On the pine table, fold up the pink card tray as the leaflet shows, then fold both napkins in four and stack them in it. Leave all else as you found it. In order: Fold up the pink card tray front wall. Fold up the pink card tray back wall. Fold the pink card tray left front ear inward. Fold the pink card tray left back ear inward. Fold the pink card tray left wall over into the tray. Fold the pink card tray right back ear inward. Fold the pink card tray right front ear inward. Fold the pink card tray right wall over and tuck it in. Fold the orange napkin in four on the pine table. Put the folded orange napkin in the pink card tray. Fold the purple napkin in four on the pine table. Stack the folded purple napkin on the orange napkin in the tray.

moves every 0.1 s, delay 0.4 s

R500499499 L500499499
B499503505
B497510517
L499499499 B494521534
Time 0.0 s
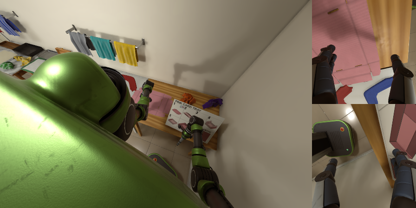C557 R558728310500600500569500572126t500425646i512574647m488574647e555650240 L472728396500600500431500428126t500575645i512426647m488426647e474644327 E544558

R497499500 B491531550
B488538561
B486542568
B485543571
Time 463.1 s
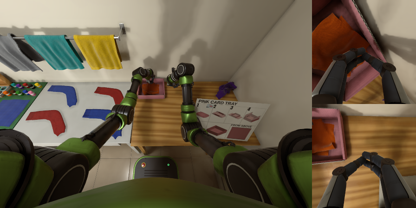C557 R534651390519591538598479500000t500496644i512504647m488504647e549642296 L491680428520594527561466572000t500504644i512495646m488495646e455625315 E500557

L500506498
L502504497
L504502495t500495498i500505498m500505498
L506501494t500487494i500511495m500511495
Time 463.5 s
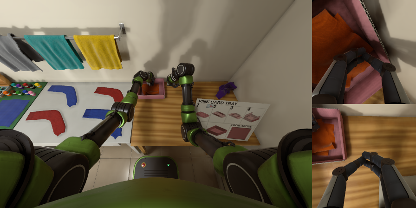C557 R534652390519591538598479500000t500496644i512504647m488504647e549642296 L491687429520594527561466572000t500504644i512495647m488495646e456623317 E500557

L507500493t500481490i500515492m500516492
L507499493
L508499493t500484491
L508499493
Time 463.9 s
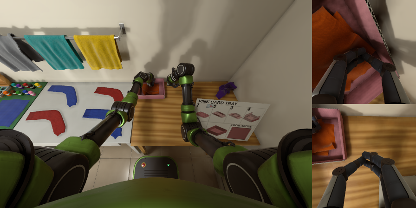C557 R534651390519591538598479500000t500496644i512504647m488504647e549642296 L492689429520594527561466572000t500503644i512496646m488496646e456623317 E500557

L508499493
L508499493m500514493
L507499493
L507499494
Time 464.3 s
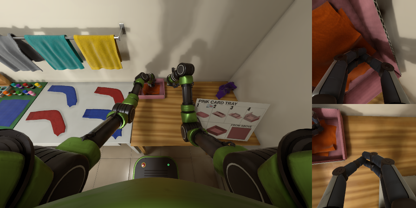C557 R534652390519591538598479500000t500496644i512504647m488504647e549642296 L494689427520594527561466572000t500500643i512497646m488497646e457625315 E500557

L507499494
L507499493
L508499493
L506499494
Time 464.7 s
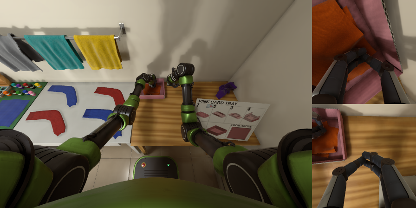C557 R534651390519591538598479500000t500496644i512504647m488504647e549642296 L497689425520594527561466572000t500500643i512497646m488497646e458627313 E500557

L504499496
hold
hold
hold
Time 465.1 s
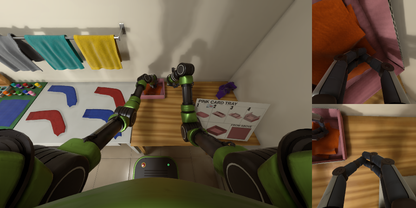C557 R534651390519591538598479500000t500496644i512504647m488504647e549642296 L499689424520594527561466572000t500500643i512497646m488497646e458628312 E500557

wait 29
L500492499
L499485499
L498478499
L496475499
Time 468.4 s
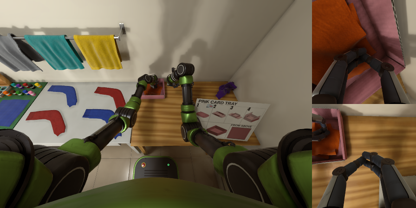C557 R534651390519591538598479500000t500496644i512504647m488504647e549642296 L500689423520594527561466572000t500500643i512497646m488497646e459629311 E500557

L493476499
L489478500
L481482501t500493496i500508496m500508496
L473485502t500498499i500504498m500504498
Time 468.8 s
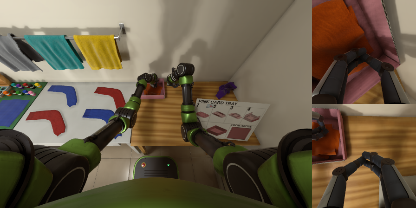C557 R534652390519591538598479500000t500496644i512504647m488504647e549642296 L499684423520594527561466572000t500499643i512497646m488497646e458629311 E500557

L467489502t500502501i500500499m500501500
L465492501499500502500t500503501i500499500m500499500
L468496500497500504500
L471499500496499506500t500501500
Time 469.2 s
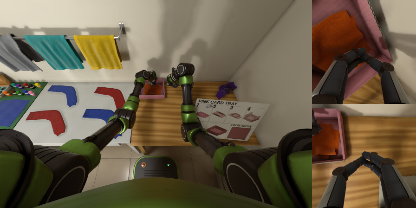C557 R534652390519591538598479500000t500496644i512504647m488504647e549642296 L494678424520594527561466572000t500501643i512496646m488496646e456630310 E500557

L475501500496499507500
L479502499496499506500m500501500
L486501499
hold
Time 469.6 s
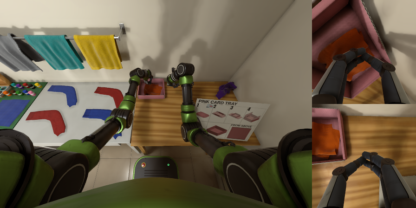C557 R534651390519591538598479500000t500496644i512504647m488504647e549642296 L484677424517595525562469573000t500503644i512495646m488495646e453630311 E500557

L497500499499500501500
hold
hold
hold
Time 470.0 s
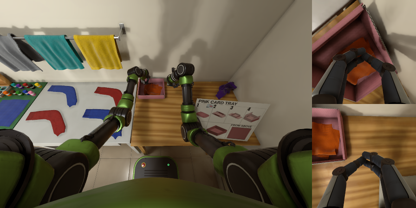C557 R534652390519591538598479500000t500496644i512504647m488504647e549642296 L478677424512597522562475574000t500503643i512495646m488495646e451629312 E500557

L502504500502500499500
L503509501503500497500
L505514502503501495500
L505516503503501494500
L505516503504501494500
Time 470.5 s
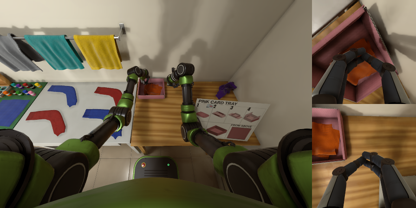C557 R534652390519591538598479500000t500496644i512504647m488504647e549642296 L478678424512597522563476574000t500503643i512495646m488495646e451629313 E500557

L505515503504500495500
L503513501503500496500
L502511500
L500509499
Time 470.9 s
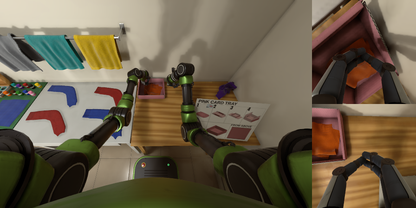C557 R534651390519591538598479500000t500496644i512504647m488504647e549642296 L480681425516596524562471573000t500503643i512495646m488495646e451629313 E500557

L501508499
L505505498
L510503498
L513500498t500493497i500507497m500507497
